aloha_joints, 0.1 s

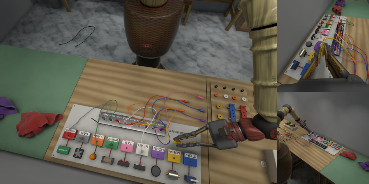R joints -34 68 6 57 -53 76 -49, 753 223 129, 27 -76 -59, -94 -34 0, 11. Torso joints 285. Base. Camera 817 70 680, -41 -9 -91, -18 98 -1
[-0.587, 1.189, 0.103, 0.997, -0.934, 1.321, -0.852, 0.08, 0.285, 0.000, 0.000, 0.000]

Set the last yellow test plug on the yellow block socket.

[-0.584, 1.205, 0.142, 1.016, -1.141, 1.201, -0.842, 0.00, 0.285, 0.000, 0.000, 0.000]
